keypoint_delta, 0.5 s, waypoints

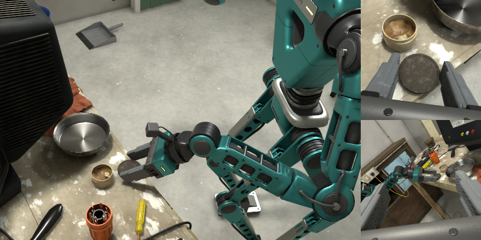R -109 466 990, 1 7 -100, -92 39 2, 94. L -66 702 546, -79 61 9, 14 4 99, 58. Camera 721, 6 70 71, 100 -8 0

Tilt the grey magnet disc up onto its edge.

R500500500 L476473505558556478515519512
